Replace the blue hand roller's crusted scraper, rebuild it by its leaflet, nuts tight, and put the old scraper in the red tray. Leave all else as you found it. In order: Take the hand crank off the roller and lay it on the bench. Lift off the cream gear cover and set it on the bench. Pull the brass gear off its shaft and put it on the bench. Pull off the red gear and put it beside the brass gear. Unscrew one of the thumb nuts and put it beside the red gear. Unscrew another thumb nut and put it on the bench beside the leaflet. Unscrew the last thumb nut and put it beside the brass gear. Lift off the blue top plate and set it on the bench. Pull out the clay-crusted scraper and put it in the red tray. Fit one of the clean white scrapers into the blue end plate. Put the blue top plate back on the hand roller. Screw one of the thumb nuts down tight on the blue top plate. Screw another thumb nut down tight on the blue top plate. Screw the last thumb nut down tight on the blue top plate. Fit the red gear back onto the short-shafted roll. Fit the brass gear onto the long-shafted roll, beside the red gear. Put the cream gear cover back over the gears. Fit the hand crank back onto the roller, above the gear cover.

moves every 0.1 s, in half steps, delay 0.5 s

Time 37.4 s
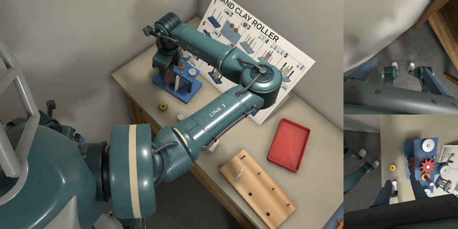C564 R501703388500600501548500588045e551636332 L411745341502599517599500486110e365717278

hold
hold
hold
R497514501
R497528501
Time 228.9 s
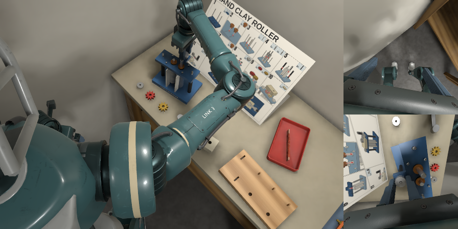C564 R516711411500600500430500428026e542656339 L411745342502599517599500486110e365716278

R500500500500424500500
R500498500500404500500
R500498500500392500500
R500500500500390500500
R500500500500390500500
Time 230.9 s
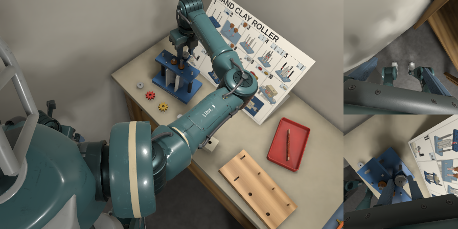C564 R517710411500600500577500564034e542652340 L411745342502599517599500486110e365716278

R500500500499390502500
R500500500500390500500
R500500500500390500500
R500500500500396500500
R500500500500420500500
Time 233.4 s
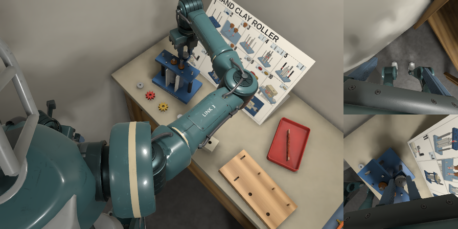C564 R516711411500600500596500528028e543653340 L411745342502599517599500486110e365716278

R503500499500542500500
R503500499500552500500
R503500499498552499500
R503500499498552499500
R503500499500552500500
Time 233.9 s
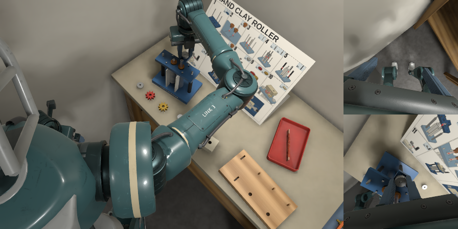C564 R516711411500600500599500511028e543653339 L411745342502599517599500486110e365716278

R503500499500554500500
R503500499500554500500
R502500501500554500500
R502500501501552498500
R503500499501552498500
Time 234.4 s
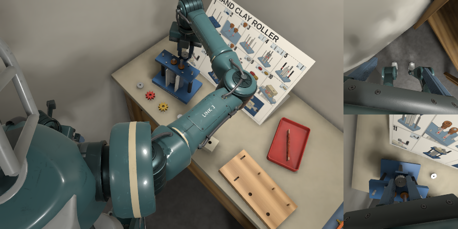C564 R516711411500600500594500465028e542654340 L411745342502599517599500486110e365716278

R501500498500550500500
R501500498500540500500
R501500498500526500500
R501500498500520500500
R500500500498518499500
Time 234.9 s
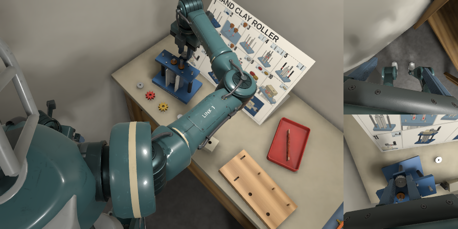C564 R516711411500600500567500426027e542654339 L411745342502599517599500486110e365716278

R500500500500498500500
hold
hold
hold
hold
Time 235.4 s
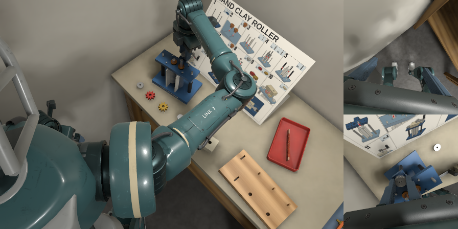C564 R516711411500600500547500412026e542655339 L411745342502599517599500486110e365716278

R500500500500514500500
R500500500500530500500
R500500500500538500500
R500500500500538500500
R500500500500526500500
hold
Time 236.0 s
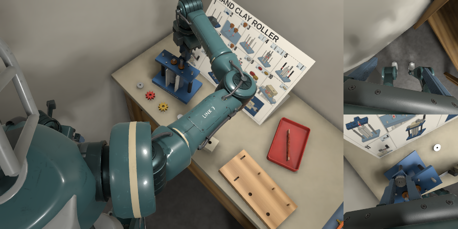C564 R516711411500600500546500411026e542655339 L411745342502599517599500486110e365716278

hold
hold
hold
hold
R500502500
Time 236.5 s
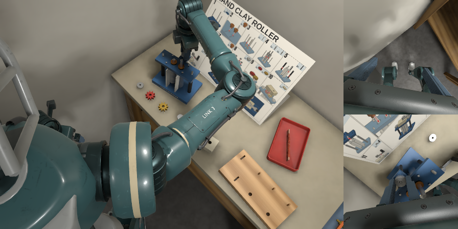C564 R516711411500600500525500403026e542655339 L411745342502599517599500486110e365716278

hold
hold
R501502498500502500514
R501502498500500500510
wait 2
R500488500
R500466500
R506452496500492500500
R514456486500480500500
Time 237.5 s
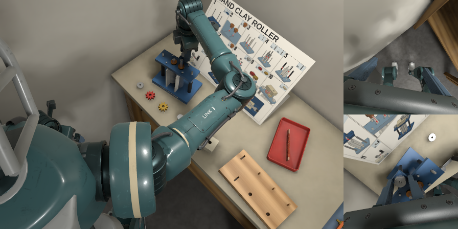C564 R516711410500600500524500403036e542655339 L411745342502599517599500486110e365716278

R525472473500462500503
R538490460500444500500
R548508449498426499500
R555518441498414499500
R556522439497412501500
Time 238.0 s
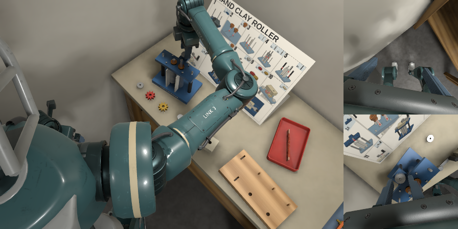C564 R517704410500600500528500404036e544652338 L411745342502599517599500486110e365716278

R554524443499416502500
R548532449500424500500
R538540459500436500500
R531558467498446499500
R528578470500452500500
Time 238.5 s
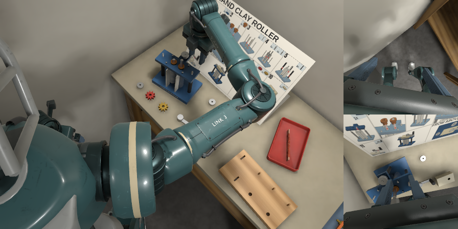C564 R527703400500600500572500431039e552651328 L411745342502599517599500486110e365716278

R525590473500458500500
R521590476500462500500
R517578483500468500500
R513558488500476500500
R507534492500486500500
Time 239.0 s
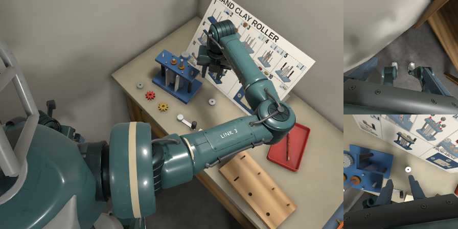C564 R540715387500600500600500492039e560650314 L411745342502599517599500486110e365716278

R503514497
hold
R500500500
hold
R498510499
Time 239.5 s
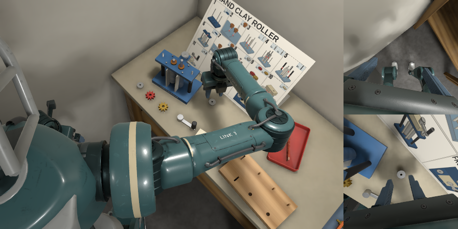C564 R545735382500600500598500521039e560653313 L411745342502599517599500486110e365716278

R496530501500502500500
R496544501
R497546501
R502532501
R500516500
hold
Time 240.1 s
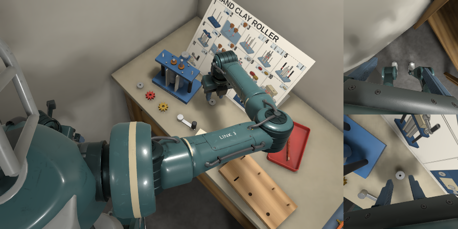C564 R545737381500600500598500522039e559655313 L411745341502599517599500486110e365716278

hold
R500500500500500500496
hold
hold
R500498500500500500496
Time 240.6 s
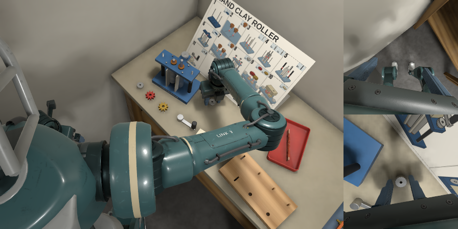C564 R544746382500600500598500521039e558658315 L411745342502599517599500486110e365716278

hold
R500500500500500500496
hold
R500500500500500500496
hold
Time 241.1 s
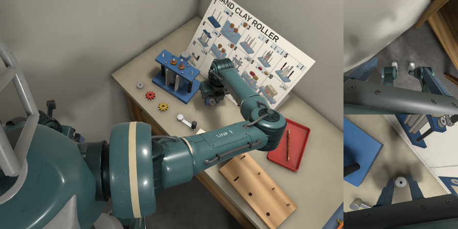C564 R544745381500600500598500521031e558658315 L411745342502599517599500486110e365716278

R500500500500500500496
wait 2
R495480502500482500500
R490456505500462500500
R486426510500440500500
R481408510500422500500
R477396511500410500500e508466495
R475392510500404500500e506464502
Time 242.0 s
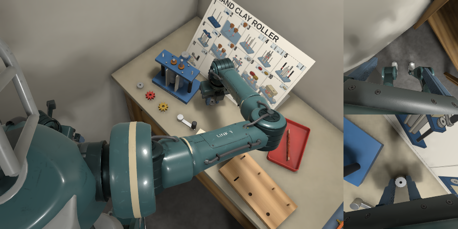C564 R544745381500600500598500522028e558657315 L411745342502599517599500486110e365716278

R476396513498402499500e502472507
R476406513498400499500e498484510
R474426514498400499500
R474448514500398500500
R474466514500398500500
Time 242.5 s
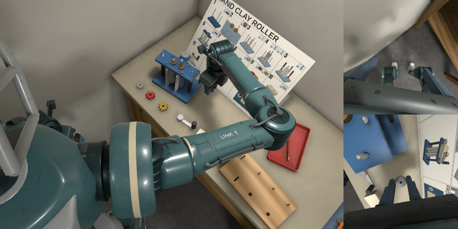C564 R539720384500600501557499582028e560649313 L411745342502599517599500486110e365716278

R476476515498398499500
R476484515498398499500
R476492515500398500500
R476498513500404500500
R479502512500412500500
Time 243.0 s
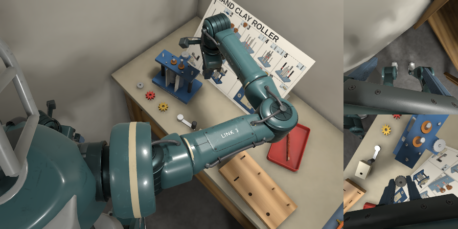C564 R533703387500600501479499598028e560647316 L411745342502599517599500486110e365716278

R481506510500422500500
R484512509500434500500
R487522506500450500500
R490530505498464499500
R495522502498482499500
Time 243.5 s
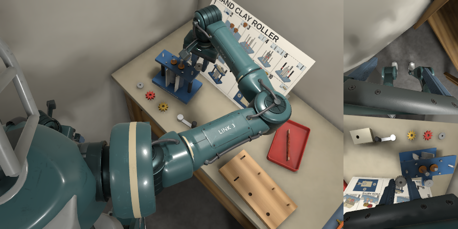C564 R526700391500600500407500538028e557648322 L411745342502599517599500486110e365716278

R499508502500494500500
hold
hold
hold
R499502497
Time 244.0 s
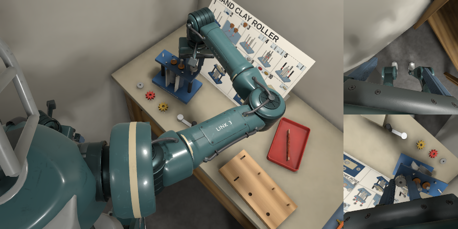C564 R523705392500600500400500498028e555649324 L411745342502599517599500486110e365716278

R497506497
R497510497
R498510499
R500512500
R500512500
R500512500
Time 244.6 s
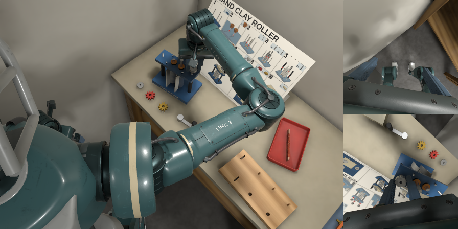C564 R523706392500600500400500497028e555650324 L411745342502599517599500486110e365716278

R499510502
R499506502
hold
hold
R501502503500500500504
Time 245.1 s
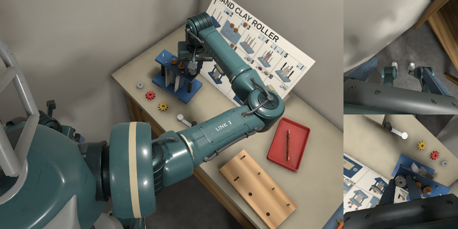C564 R522709392500600500400500497028e555651324 L411745342502599517599500486110e365716278

R501502503500502500500
R499500502502516501500
R499500502502536501500
R499500502500568500500e499496502
R501502503500594500500
R501502503502608501500
R501502503502612501500
R501500503502614501500
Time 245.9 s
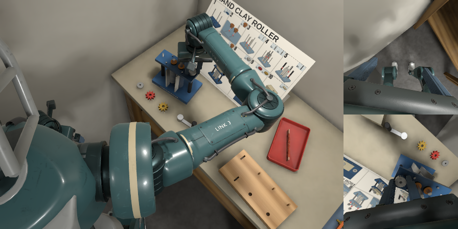C564 R522710392500600500400500501028e555651324 L411745341502599517599500486110e365716278

R501500503502614501500
R501500503502614501500
R501500503502612501500
R501500503503612499500e499498502
R502500501501612498500
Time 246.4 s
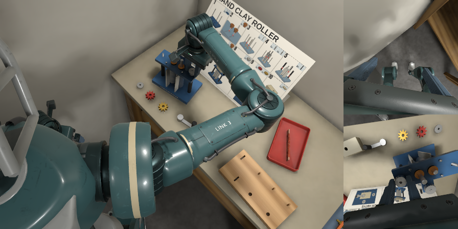C564 R522710392500600500440500580028e555651324 L411745341502599517599500486110e365716278

R502500501502612501500
R502500501502614501500
R502500501501614498500
R502500501501612498500
R500500500500612500500
